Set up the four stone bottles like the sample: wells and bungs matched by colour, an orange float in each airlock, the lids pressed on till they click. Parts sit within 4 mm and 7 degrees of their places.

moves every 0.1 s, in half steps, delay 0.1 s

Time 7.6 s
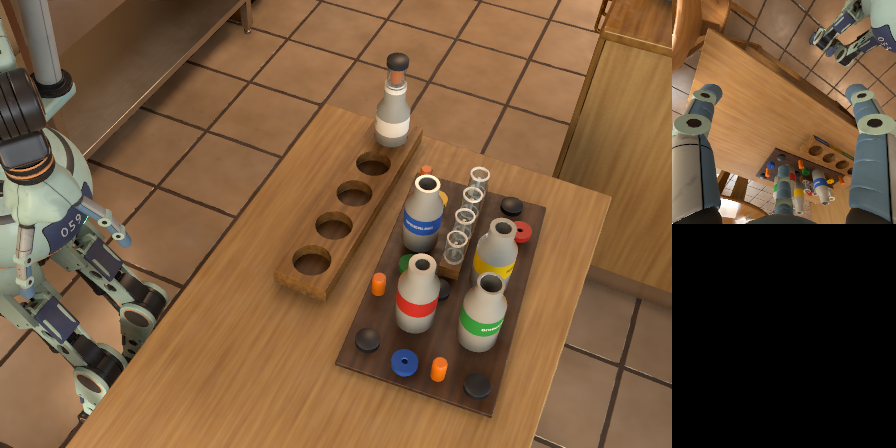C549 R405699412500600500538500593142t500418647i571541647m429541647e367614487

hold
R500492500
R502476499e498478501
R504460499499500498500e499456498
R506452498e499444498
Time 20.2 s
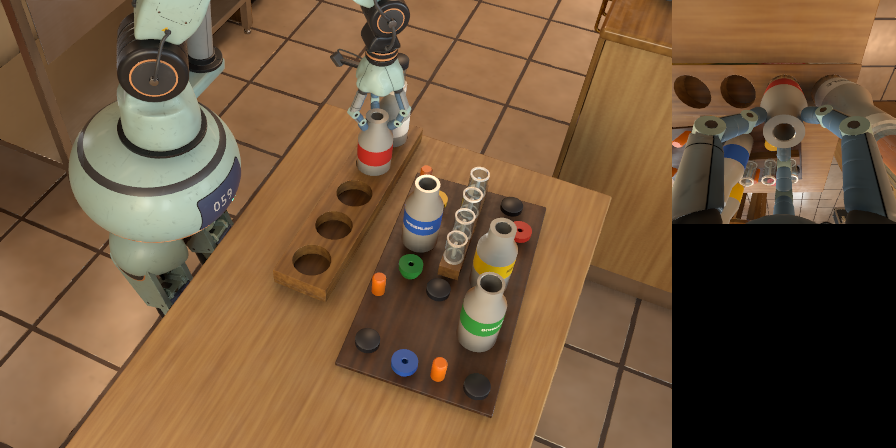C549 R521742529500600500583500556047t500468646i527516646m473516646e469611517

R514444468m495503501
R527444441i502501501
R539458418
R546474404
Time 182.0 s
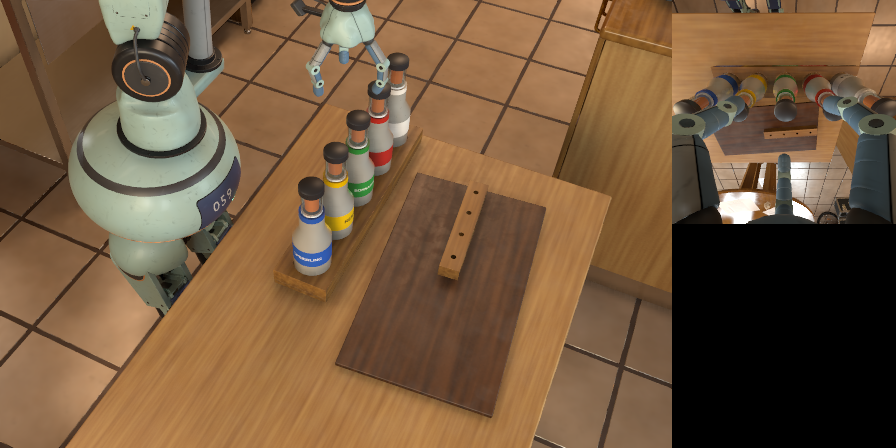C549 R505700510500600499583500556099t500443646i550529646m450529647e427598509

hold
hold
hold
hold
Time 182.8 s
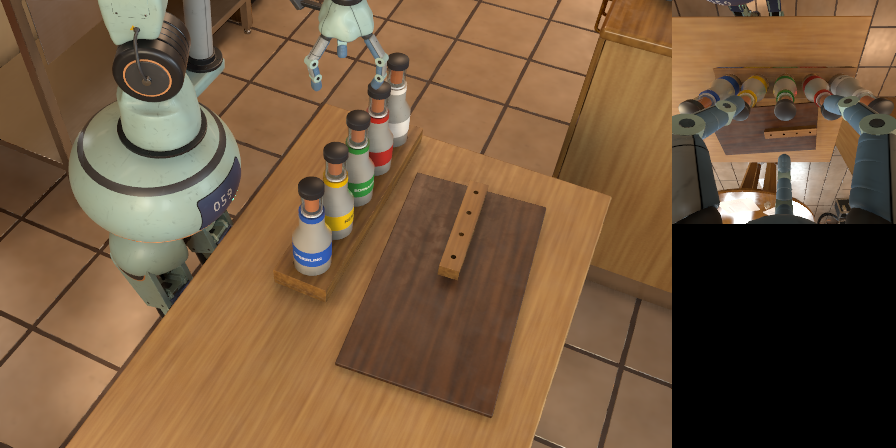C549 R504699510500600500583500556099t500443646i550529646m450529647e426598509

hold
hold
hold
hold
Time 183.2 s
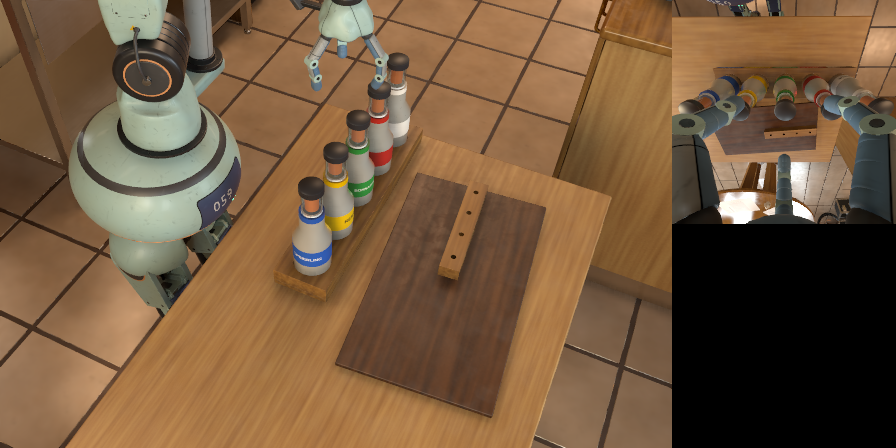C549 R504699510500600500583500556099t500443646i550529646m450529647e426598509

hold
hold
hold
hold
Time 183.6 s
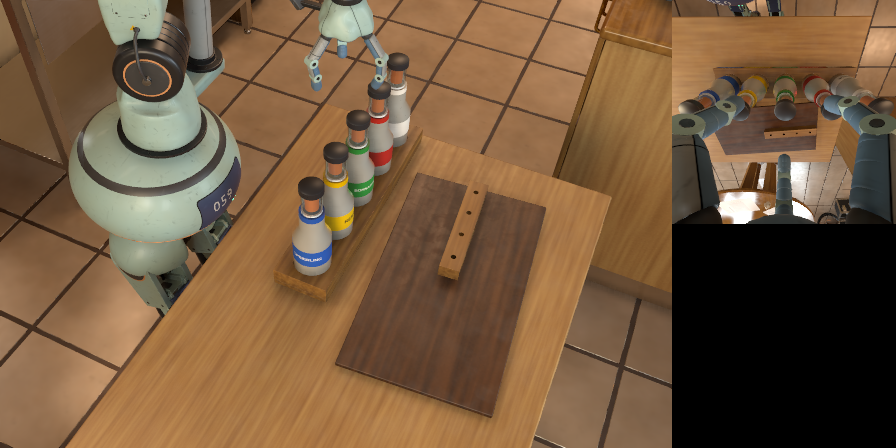C549 R504699510500600500583500556099t500443646i550529646m450529647e426598509

done
